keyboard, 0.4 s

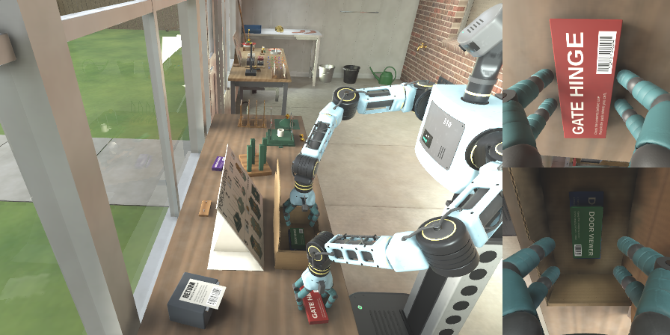R 183 744 889, 0 100 0, -100 0 3, 63, tips 19 -40 131, 19 40 131, -19 40 131, -19 -39 131. L 202 850 640, 0 100 0, 99 0 10, 65, tips 19 39 131, 19 -41 131, -19 -42 131, -19 42 131. Base. Camera 864, 1 51 86, 100 -2 0

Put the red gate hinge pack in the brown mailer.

L> x15 thumb 0 -6 0 index 0 5 0 middle 0 5 0 ring 0 -5 0
